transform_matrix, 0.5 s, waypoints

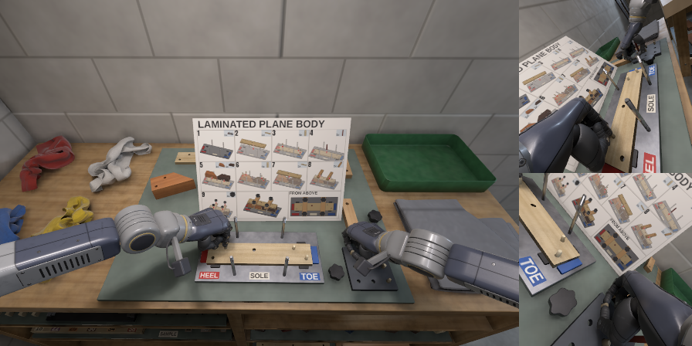R 416 -248 23, 0 -1 -100, 94 33 0, 0, tips 17 35 106, 19 54 108, 7 44 63, -10 41 57, -21 40 52. L 422 92 64, 6 -17 -98, -60 78 -17, 0, tips 21 -44 80, 17 -48 125, 6 -43 74, -10 -41 66, -22 -39 60. Base. Head 0 46. Camera 113 -1 645, 69 0 -72, 0 -100 0
right matrix: -0.335 0.942 0.000 0.416 0.942 0.335 -0.007 -0.248 -0.007 -0.002 -1.000 0.023; gripper: 0.000; thumb: 0.017 0.035 0.106; index: 0.019 0.054 0.108; middle: 0.007 0.044 0.063; ring: -0.010 0.041 0.057; little: -0.021 0.040 0.052
left matrix: -0.797 -0.601 0.059 0.422 -0.601 0.782 -0.167 0.092 0.054 -0.169 -0.984 0.064; gripper: 0.000; thumb: 0.021 -0.044 0.080; index: 0.017 -0.048 0.125; middle: 0.006 -0.043 0.074; ring: -0.010 -0.041 0.066; little: -0.022 -0.039 0.060
base: 0.000 0.000 0.000
head: -0.001 0.802

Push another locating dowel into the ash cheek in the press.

right matrix: -0.335 0.942 0.000 0.416 0.942 0.335 -0.007 -0.248 -0.007 -0.003 -1.000 0.039; thumb: 0.018 0.040 0.104; index: 0.020 0.047 0.104; middle: 0.007 0.045 0.062; ring: -0.010 0.043 0.056; little: -0.021 0.040 0.051
left matrix: -0.797 -0.601 0.056 0.422 -0.602 0.782 -0.160 0.093 0.052 -0.161 -0.986 0.060; thumb: 0.021 -0.045 0.081; middle: 0.007 -0.043 0.075; ring: -0.010 -0.040 0.066
